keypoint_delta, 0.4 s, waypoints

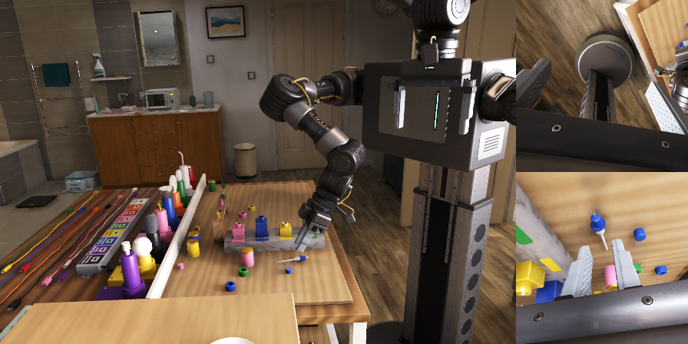R 92 514 933, -47 88 -2, 4 0 -100, 24. L 324 147 714, 0 100 0, -72 0 69, 110. Base. Camera 580, -2 30 95, 100 5 0

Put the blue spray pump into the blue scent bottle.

R533515502470481498471481498 L500500500 B501500500
